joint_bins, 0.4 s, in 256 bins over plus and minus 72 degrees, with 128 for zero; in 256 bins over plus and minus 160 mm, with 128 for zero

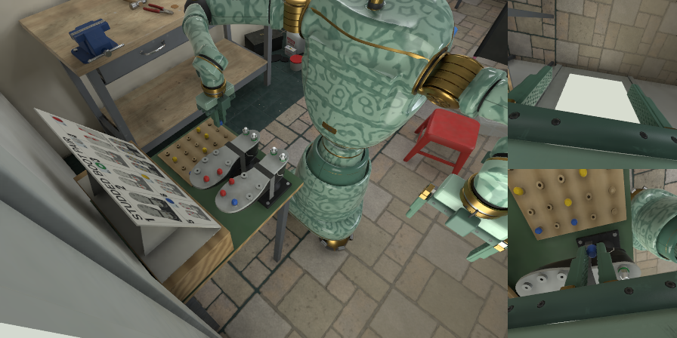R joints 98 53 -87 118 125 -111 8, 445 -227 172, 1 0 -100, -100 -5 -1, 14. L joints 151 77 -122 111 153 -129 80, 406 411 307, 0 0 -100, 0 100 0, 110. Torso joints 269. Base. Camera 804 332 830, -38 -43 -82, -73 69 -2

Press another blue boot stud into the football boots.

134 101 126 111 133 127 138 0 128 128 128 128 128 128 128 255 128 128 128 128
